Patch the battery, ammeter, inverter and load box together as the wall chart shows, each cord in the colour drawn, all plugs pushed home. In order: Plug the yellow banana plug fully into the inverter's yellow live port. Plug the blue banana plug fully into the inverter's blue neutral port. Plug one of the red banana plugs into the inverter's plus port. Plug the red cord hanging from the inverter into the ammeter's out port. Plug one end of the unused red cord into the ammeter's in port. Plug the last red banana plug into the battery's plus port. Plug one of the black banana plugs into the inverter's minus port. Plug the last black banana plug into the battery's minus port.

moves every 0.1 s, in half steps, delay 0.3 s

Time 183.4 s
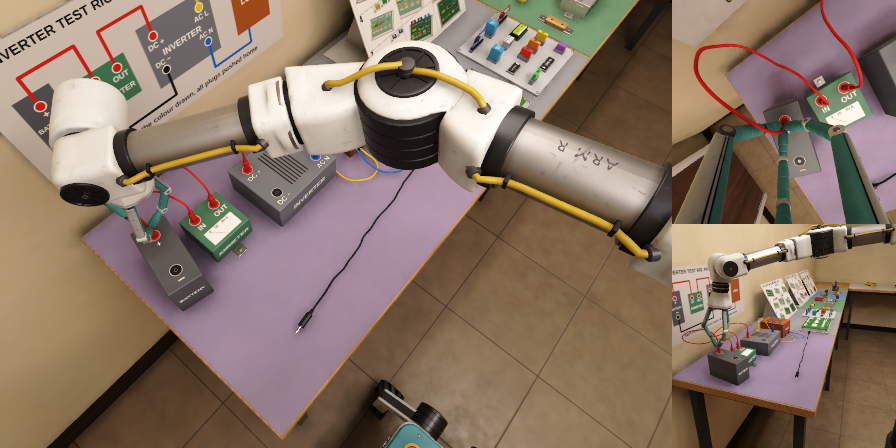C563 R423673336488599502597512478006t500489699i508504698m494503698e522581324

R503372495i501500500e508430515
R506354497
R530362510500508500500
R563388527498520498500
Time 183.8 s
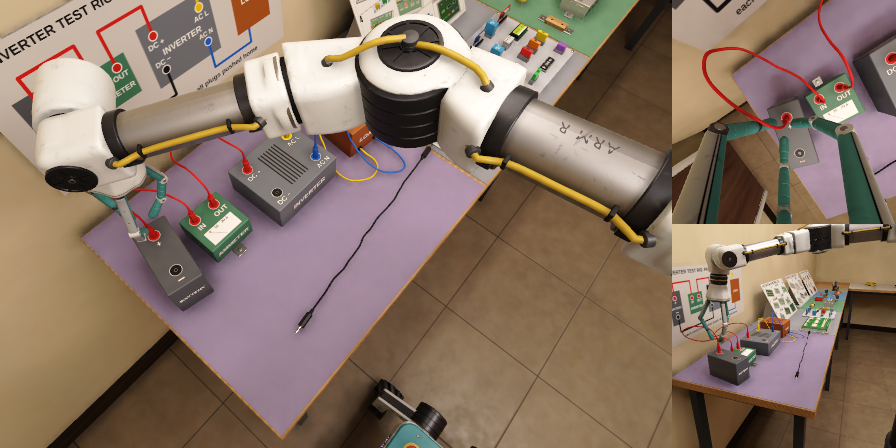C563 R423662336488599502597512478026t500481699i517510699m484510700e524573328

R602432549494542499500e593456579
R629468565492564499500e621472589
R648498573490586500500e633488589
R653514574488598498500e635494577
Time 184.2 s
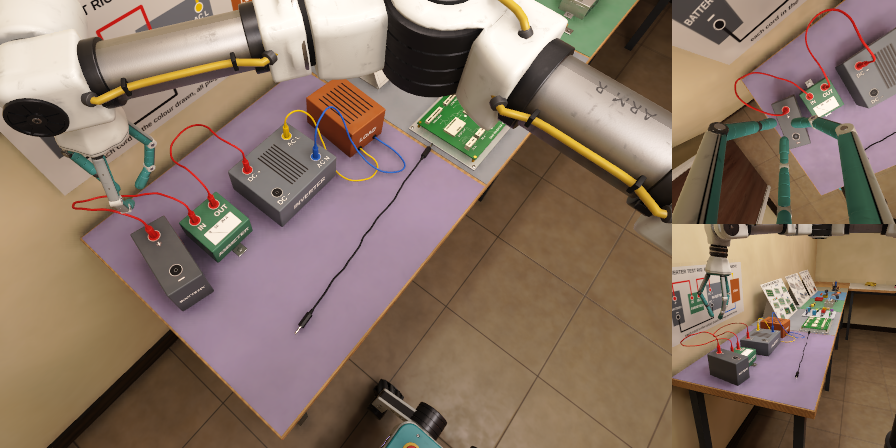C563 R429640339488599503595512472026t500481699i517509699m484510699e533561336

R648524573488606498500
R642530570487612496500
R637534566487614496500
R633538563489614496500e614516533
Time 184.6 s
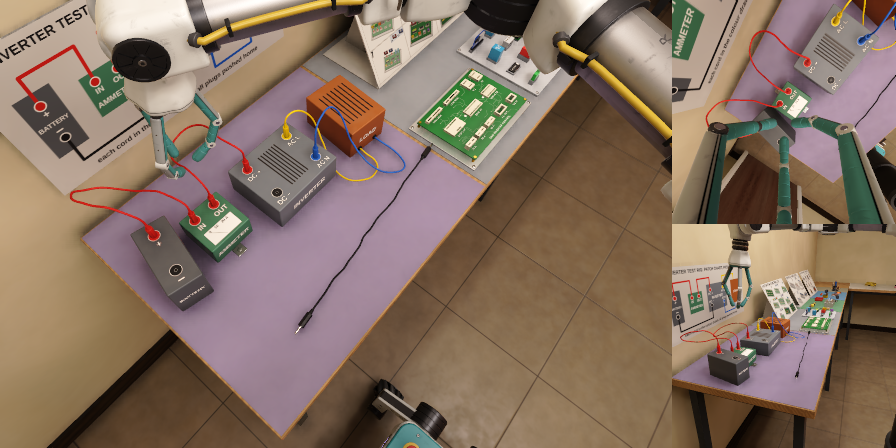C563 R453640352489599502571509430026t500481699i517509699m484510699e556559351

R629538564491614497500e607514526
R625540562491614497500e602510519
R624542560491614497500
R622542560491614497500
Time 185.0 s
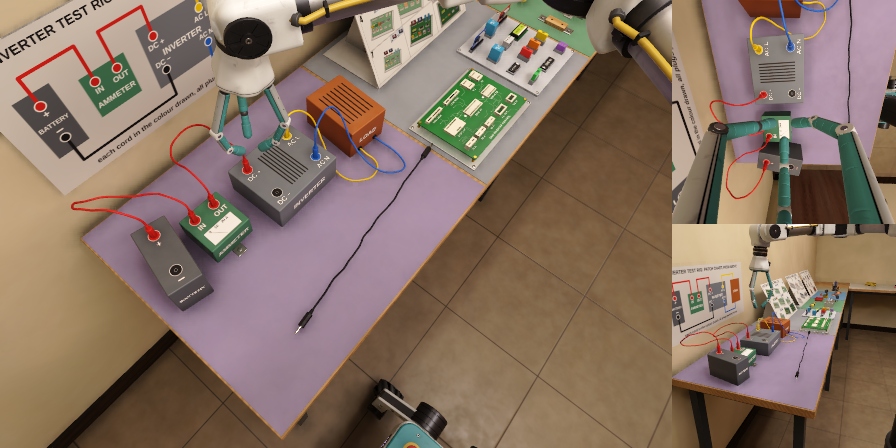C563 R476646364492600502513503401026t500481699i517509699m484510699e575561358

R622542560493614497500
R625546562493614497500e593518500
R627548562493614495500
R631552563495614495500
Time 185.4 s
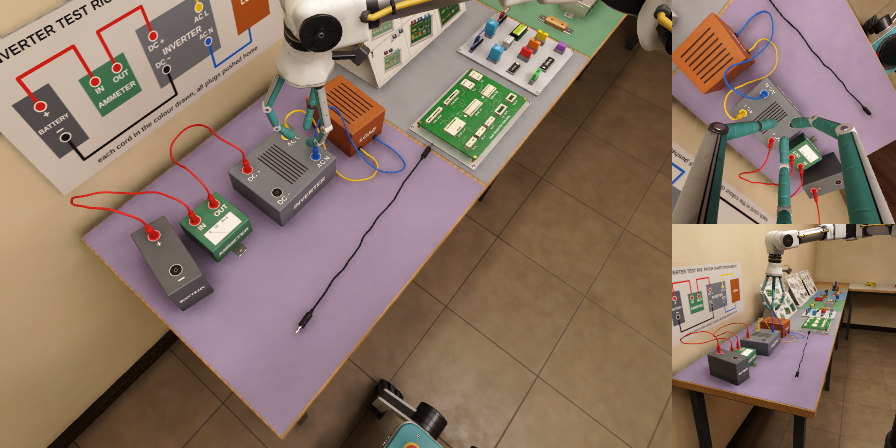C563 R496653376494600501450498414026t500481699i517509699m484510699e592564360

R633556567495614495500
R638560568497612496500
R640564570499606496500e579522484
R642568570499598496500e570522483
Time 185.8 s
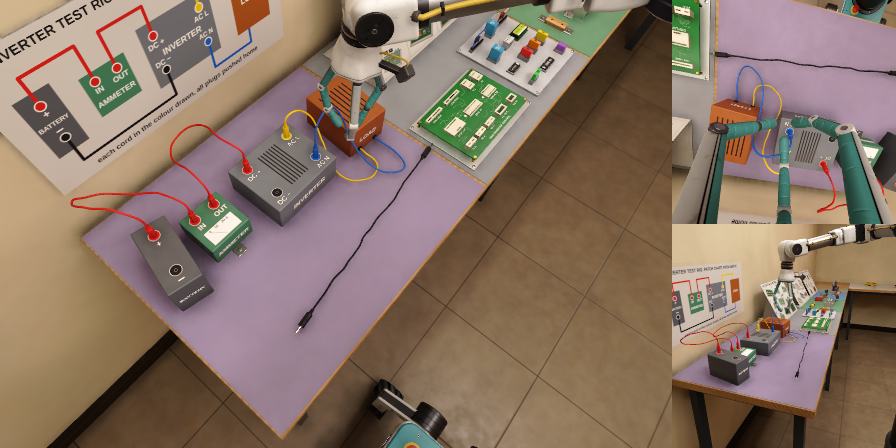C563 R518662387497600500407497463026t500481699i517509699m484510699e607567360

R635572567499578496500e554522486
R627574562500558498500e543518488
R602568549502534498500e529516490
R574556535502516500500e517520493
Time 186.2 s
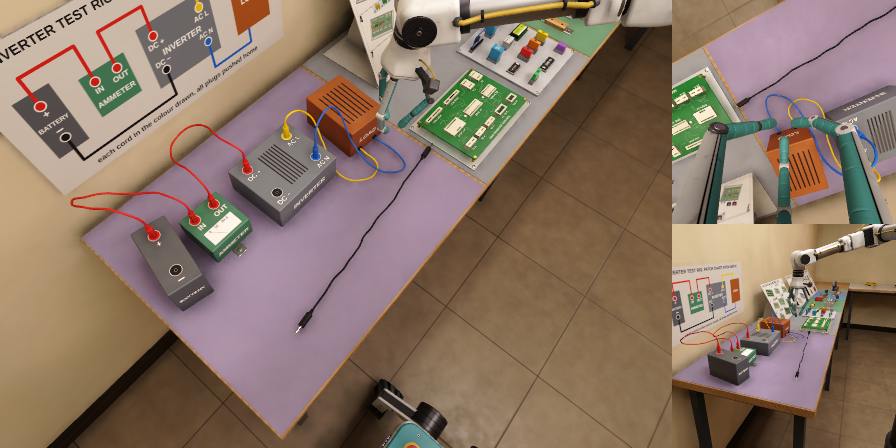C563 R541673400499600500402499522026t500481699i517509699m484510699e620571357

R543538518e502516500
R521522507
R508508501
hold
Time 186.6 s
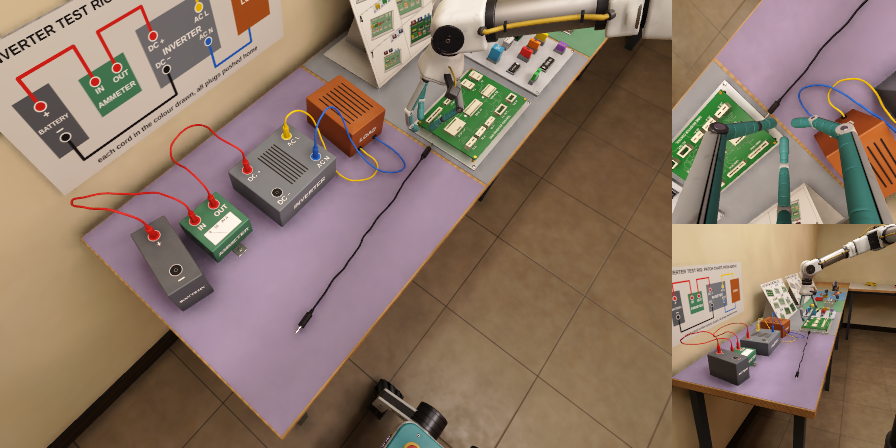C563 R557685409500600500409500541026t500481699i517509699m484510699e624574356

hold
hold
hold
R500514484
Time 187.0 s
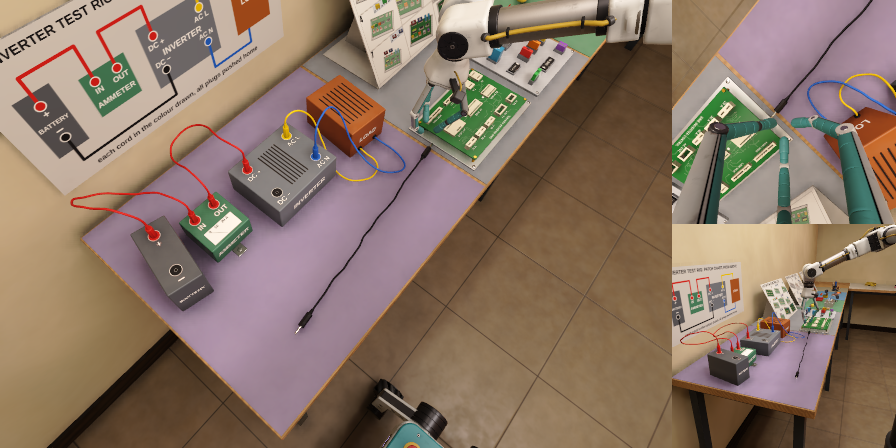C563 R559687410500600500409500541026t500481699i517509699m484510699e624574356

R502530473
R503546463
R503552463500498500500
R501550469
R501546480
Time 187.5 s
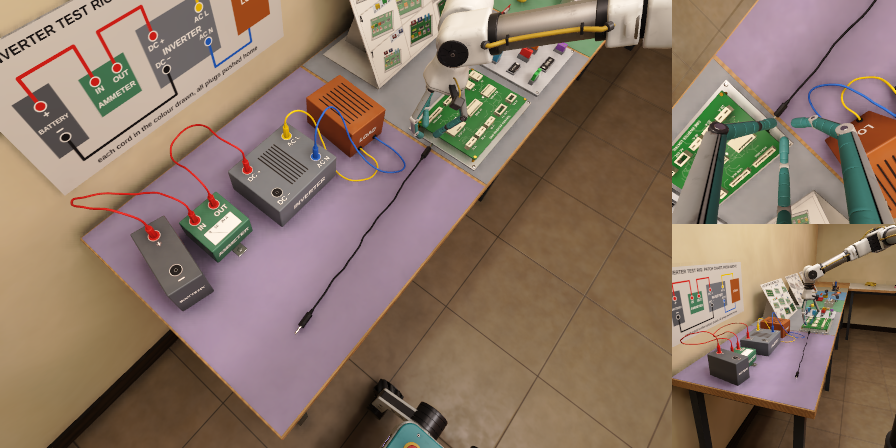C563 R559691407500600500409500541026t500481699i517509699m484510699e624575356

R500536488
R501530494
R501522496
R501516496
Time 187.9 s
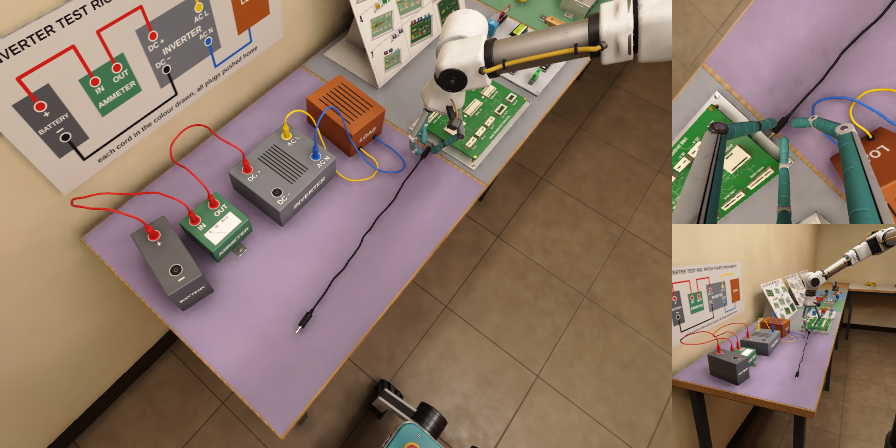C563 R560700403500600500408500540026t500481699i517509699m484510699e623578356

R499510496
hold
Rt500501500
hold
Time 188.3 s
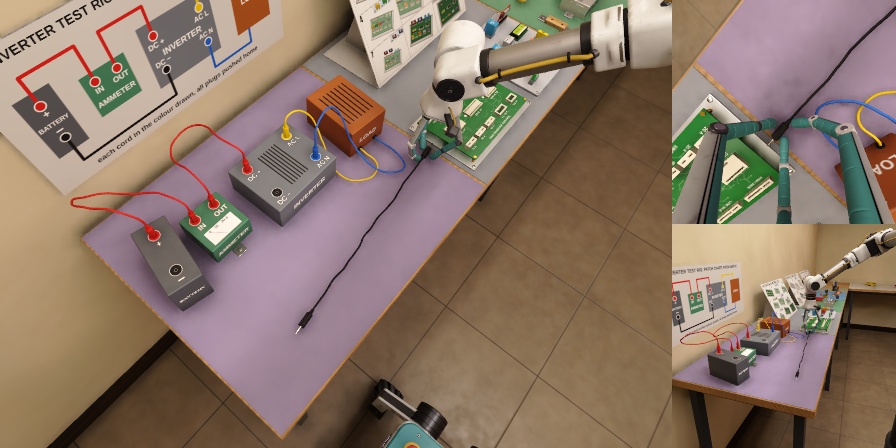C563 R560703403500600500408500540026t500481699i517509699m484510699e622580356

hold
Rt500505500i496498500m504498500
hold
Rt500505500
Rt500505500i496498500m504498500
R502500498t500505500i496498500m503498500
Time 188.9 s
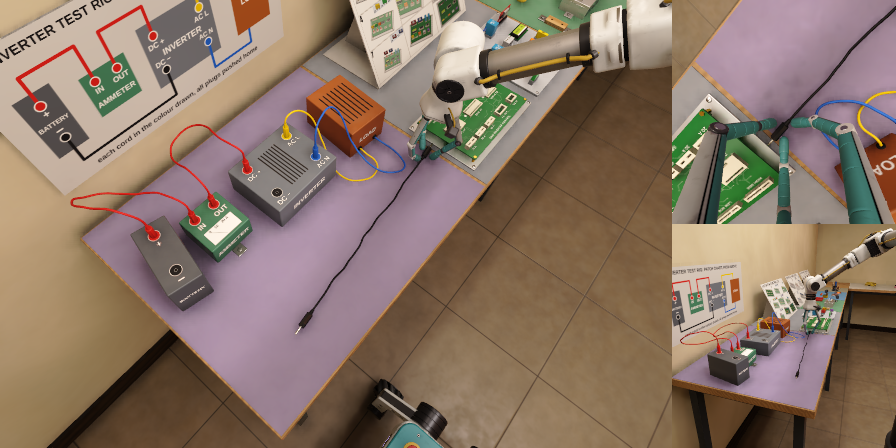C563 R560703403500600500408500540023t500482700i516509699m485509699e622580356

Rt500506500i496498500m504497500
Rt500501500i495497500m499500500
Rt500500499
R500502498500500500500i495496499
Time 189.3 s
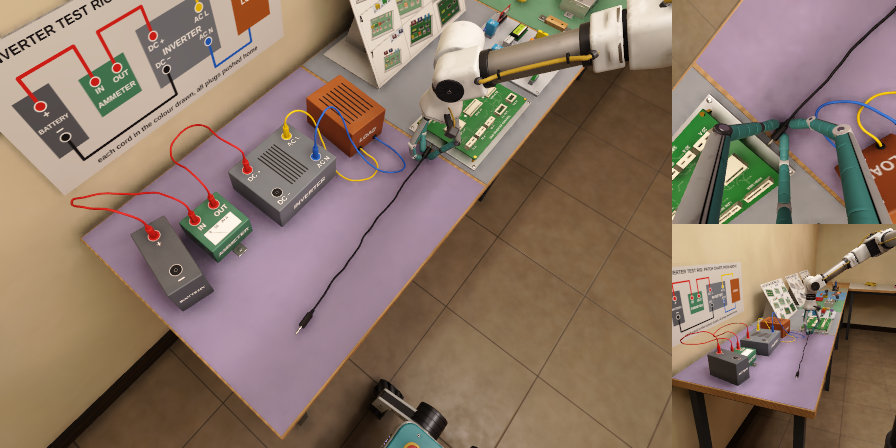C563 R560703403500600500408500540016t500485700i513508700m489507700e622580356

Ri494497500
Rt500505499i496498499m504497499
Rt500509497i491495496m509494496
Rt500513496i486492494m514492495
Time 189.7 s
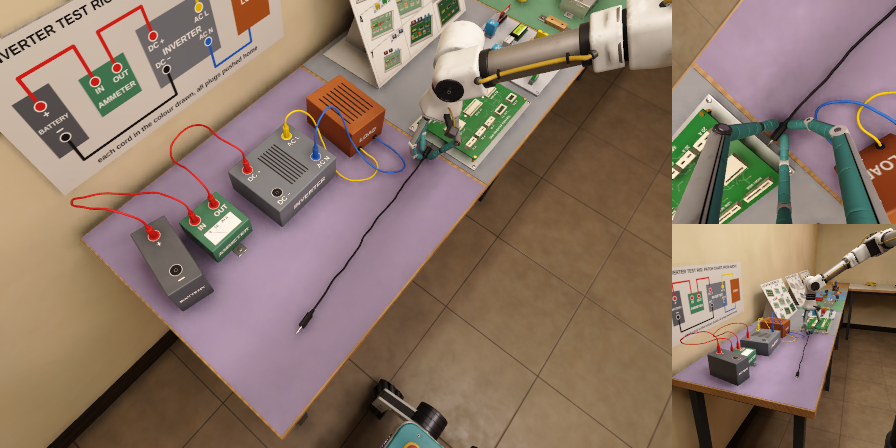C563 R559703403500600500408500540015t500484700i511506700m488507700e622580356

R502500500i486491494m512492495
R502494500m508492496
R502486500m505492497
R500470498i488490494
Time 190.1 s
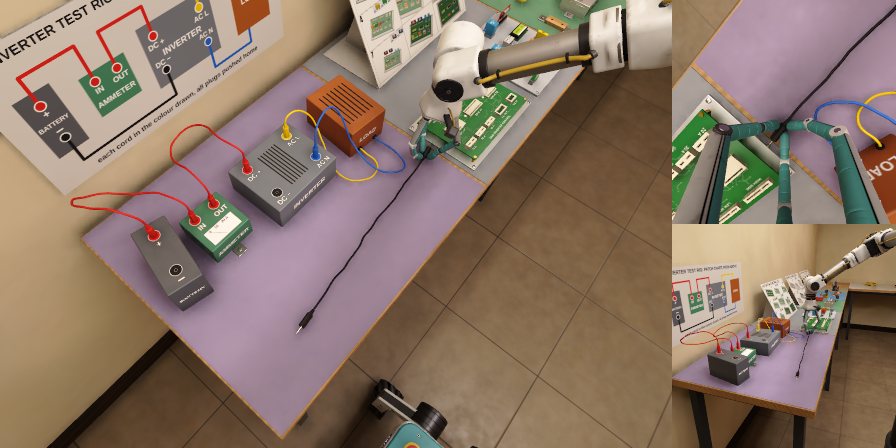C563 R559703403500600500408500540010t500486699i509506699m492507698e622580356

R493450493t500508498i494492497m501494499
R480426485500508500500i495492497
R457406472500520500500t500509497i496492497e508472501
R431396460502536502500e502468502
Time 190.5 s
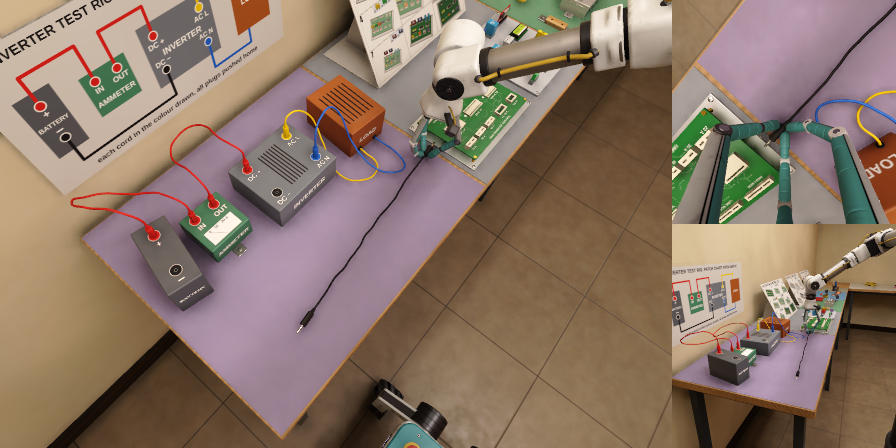C563 R560701403500600500408500540008t500486699i506506699m493506698e623578356

R411400449503550508500e498472502
R407414443507560517500e508478499
R410432443513562530500t500510497i496491498
R417448444516562542500
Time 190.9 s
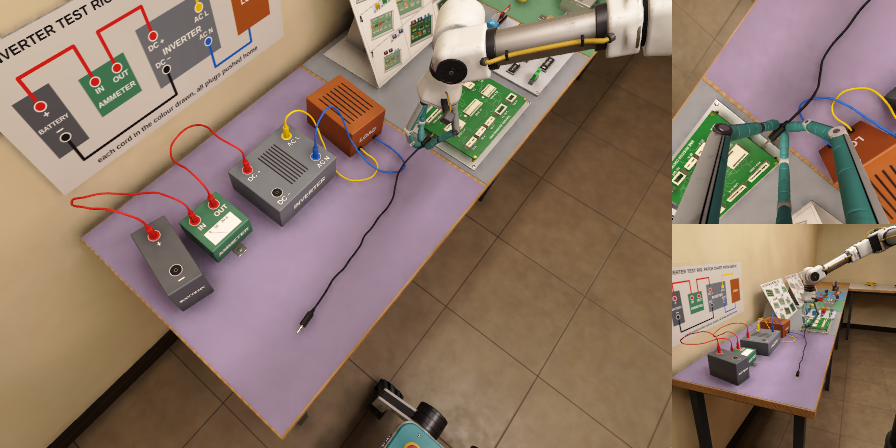C563 R552686399499600501415499552009t500485699i507505699m492505698e625573356

R423458443516558550500
R425464447514556554500t500512496i494489496m504494498
R426470449511552559500t500513495i493488495m505493497
R426476449510550563500t500513496
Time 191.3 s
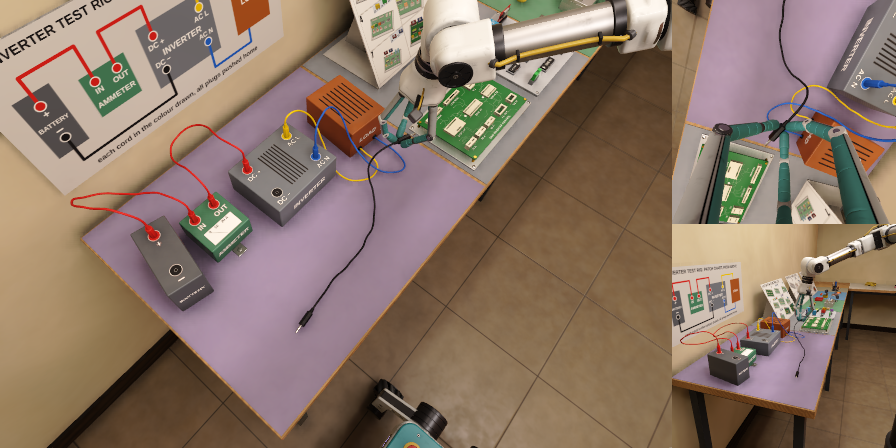C563 R536676390484598511439482577009t500485699i507505699m492505698e631573354

R426482449506546566500t500512496
R426484449504542568500i493488495m504493498
R426488449502538568500
R428494450500532567500
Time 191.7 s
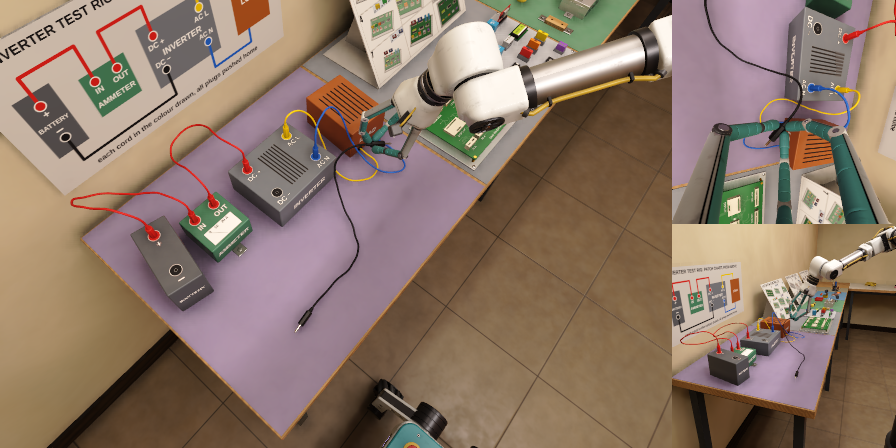C563 R522671383458587526475461589009t500485699i507504699m493505698e638576351

R434496453499526561500
R441500458498520555500
R444500462499516549500i494490496m502493498e483566492
R451500471498512541500t500510497i496493497m499495499e493580481
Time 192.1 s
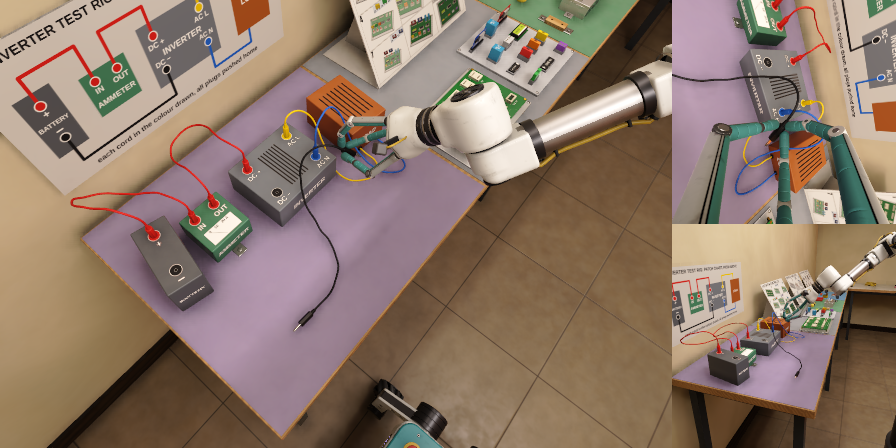C563 R509668377437567539511458590009t500485699i507504699m493505698e637584350

R462500477499508531500e505588469
R471500482500506524500e514590459
R474502486499506522500i496492498e513592454
R474502486499506522500e510594448
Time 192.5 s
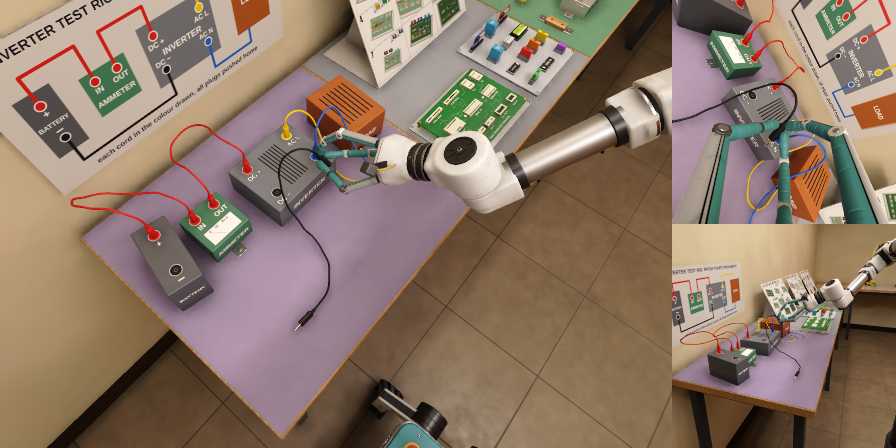C563 R499667371425549544529465589009t500485699i507505699m492505698e635597348

R474502488499506520500e507594442
R476502487501506520500e505594439
R468506487501506522500e497608424
R455514483504506526500e483632397
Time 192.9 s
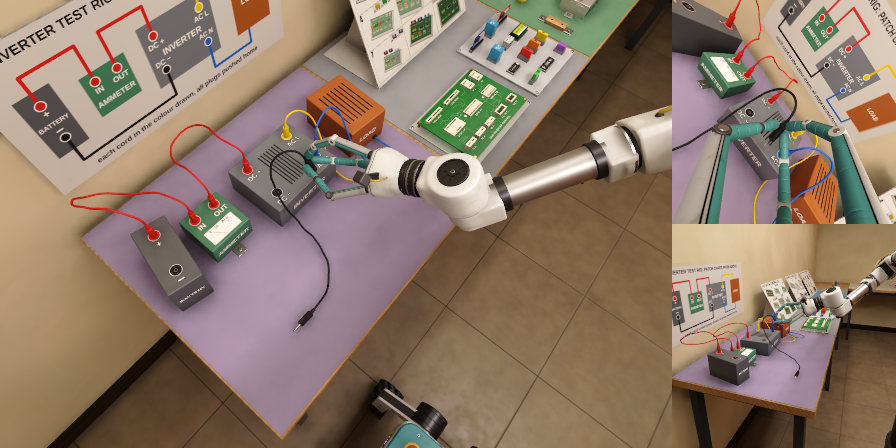C563 R494667369421541546535469589009t500485699i507505699m492505698e636608342

R444522480504504530500e465656362
R444528480506504527500e451660335
R455536486e445632349
R469538495e448592380
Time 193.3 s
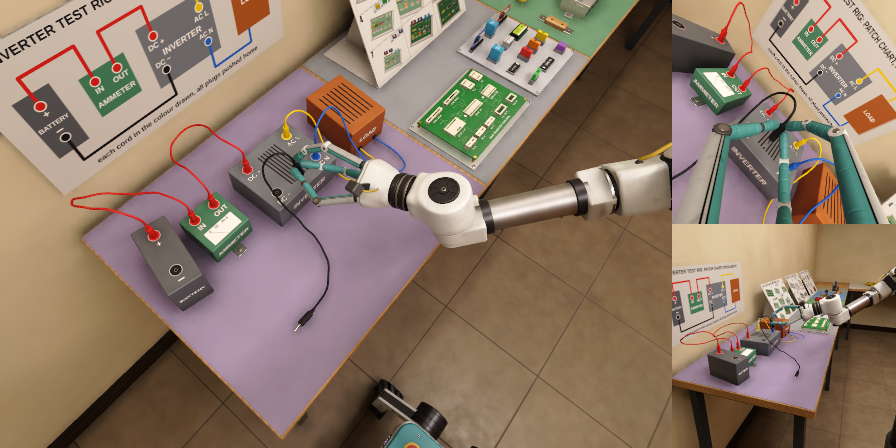C563 R487668367417529548542475587009t500485699i507505699m492505698e633633325

R480528499501502504500e462556421
R488516500e474534449
Re485520468
R495498497
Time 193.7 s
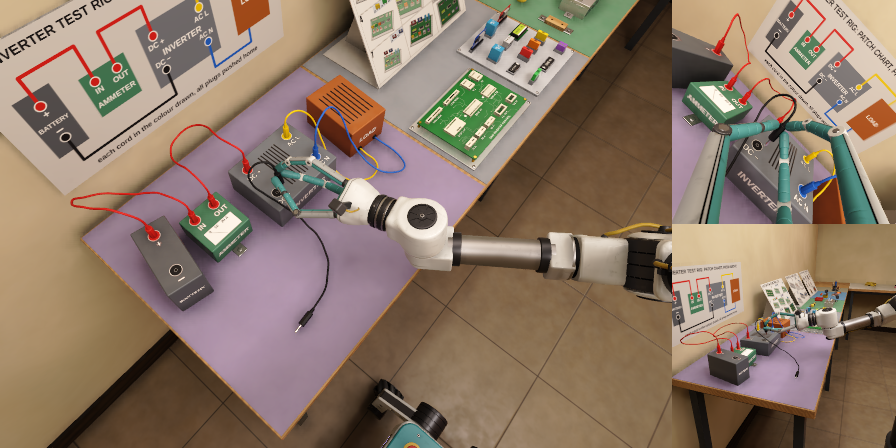C563 R480674365416520550545478586009t500485699i507505699m492505698e626651303

hold
hold
hold
R500496498502500502500
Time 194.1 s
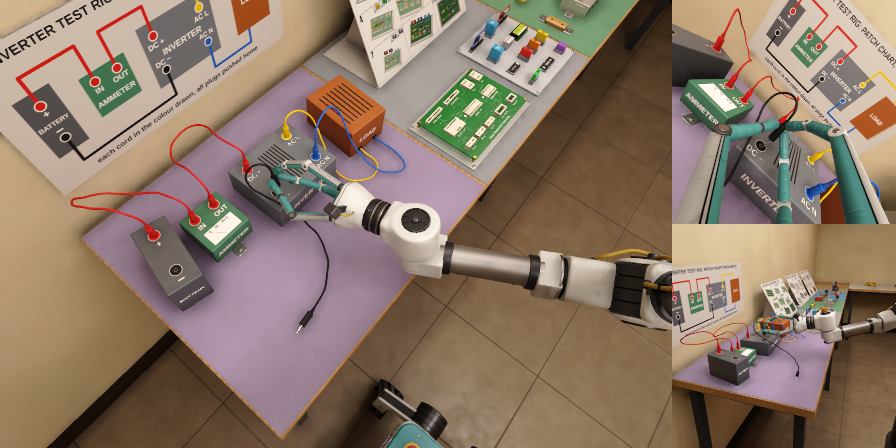C563 R478675365416520550546478586009t500485699i507505699m492505698e624653300

R495496497503500506500
R493498497502500512500t500511496i496492497m500495500
R495504495500500514500
R501514496500500512500
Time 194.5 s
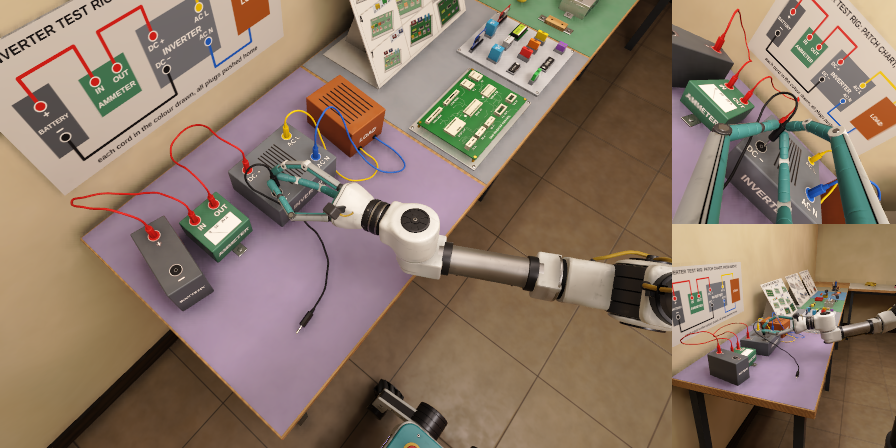C563 R478675365415519550546478586009t500485699i507505699m492505698e623655297

R504520497501502510500
R502518500
R500514500501502504500
R504510499498500498500e507498507
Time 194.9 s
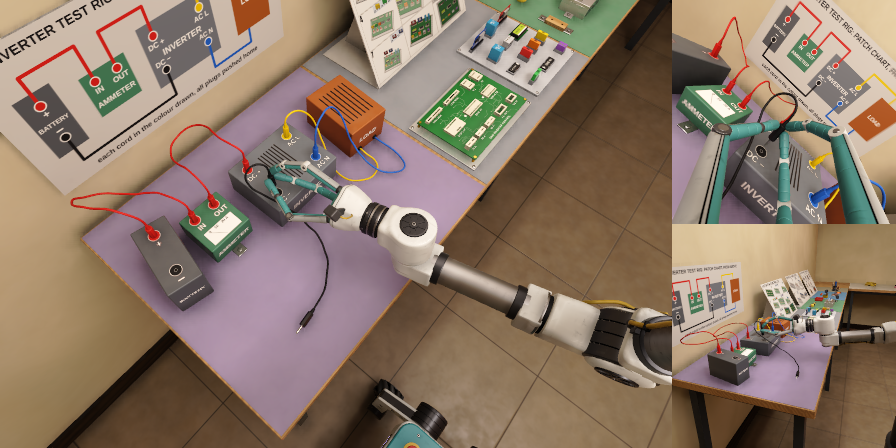C563 R477676365414513550547481586009t500485699i507505699m492505699e608663272

R508508497497500494500e544494540
R509508495497500494500
Ri493490496m502493498
Rt500512496i491488495m503492497
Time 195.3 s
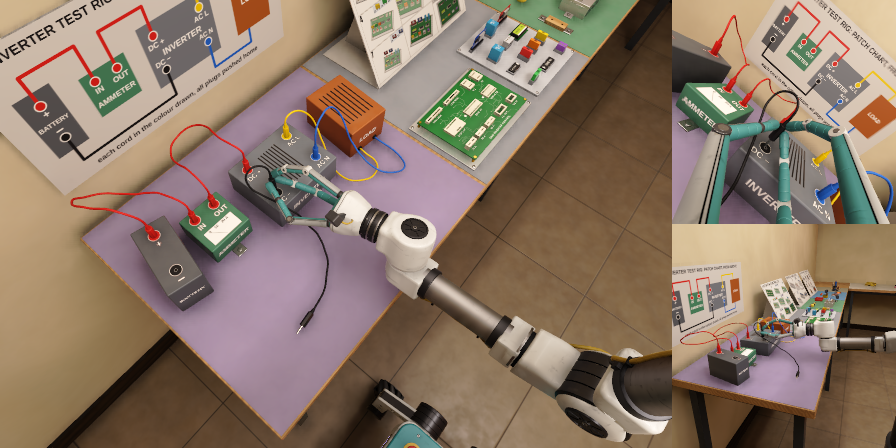C563 R477678365414511550548482586010t500485699i508505699m492505699e605664268

Rt500513496i491487495
hold
Rm502493498
R502500500
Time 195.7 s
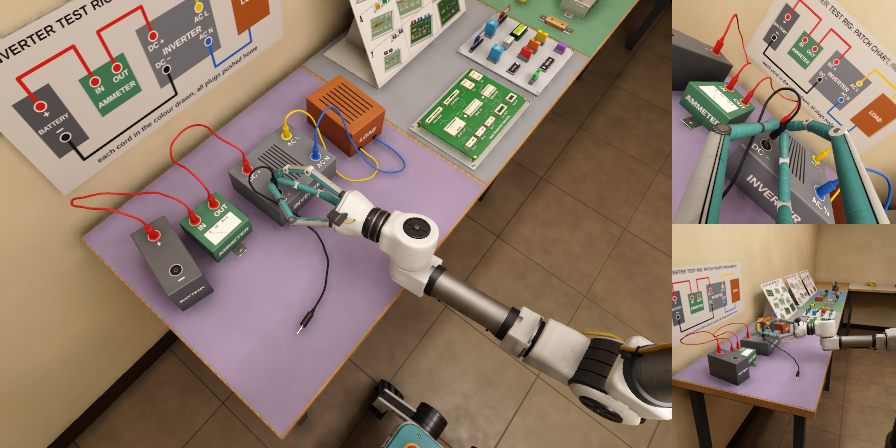C563 R478678365414512550548482586009t500485699i508505699m493505698e608664271

R502484500
R504474497
R505470495
R505474491t500510497i496492497m500495499
